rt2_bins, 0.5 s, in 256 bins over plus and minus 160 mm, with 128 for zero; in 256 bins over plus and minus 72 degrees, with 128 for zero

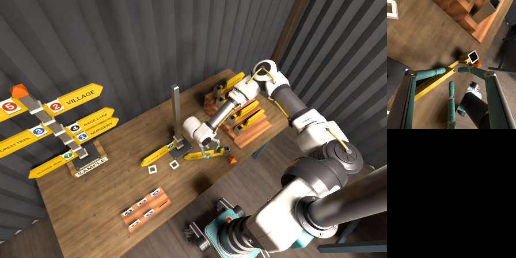R 429 -133 85, -17 -34 -92, -98 -4 20, 38, tips 0 -25 200, 22 13 199, -22 13 199. Base. Camera 102 274 1104, 41 -34 -84, -60 -80 3

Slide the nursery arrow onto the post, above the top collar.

0 128 128 112 128 128 128 220 128 136 128 126 127 128 133 125 128 128 128 128
